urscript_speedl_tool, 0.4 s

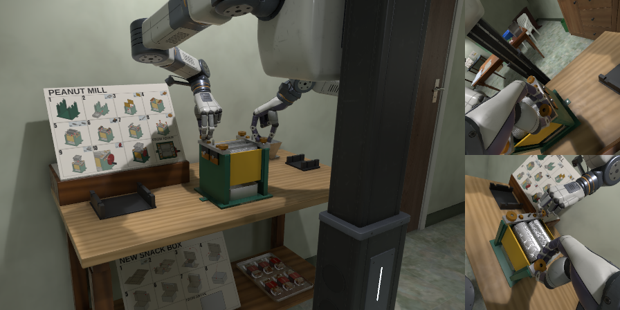R 106 281 1180, -1 100 -1, -89 -1 46, 20, tips 14 30 124, 24 65 125, 5 64 126, -10 42 56, -22 42 51. L -90 281 1212, 0 100 1, -41 -1 91, 21, tips 14 -29 124, 24 -65 126, 6 -64 125, -10 -43 56, -22 -42 51. Base. Camera 1261, 0 28 96, 100 -1 0

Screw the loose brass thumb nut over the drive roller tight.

speedl(in_tool([0.000, 0.002, -0.003, 0.00, -0.01, 1.53]), a=5) # right
rq_move(238) # right
set_thumb([-0.008, -0.042, 0.013]) # right
set_index([0.001, 0.018, 0.006]) # right
set_middle([0.000, 0.019, 0.008]) # right
set_ring([0.000, 0.000, 0.000]) # right
set_little([0.000, 0.000, 0.000]) # right
speedl(in_tool([0.000, 0.000, 0.000, 0.00, 0.00, 1.45]), a=5) # left
rq_move(237) # left
set_thumb([-0.005, 0.033, 0.010]) # left
set_index([0.003, -0.020, 0.005]) # left
set_middle([0.000, -0.011, 0.005]) # left
set_ring([0.000, 0.000, 0.000]) # left
set_little([0.000, 0.000, 0.000]) # left
set_base([0.000, 0.000, 0.000])
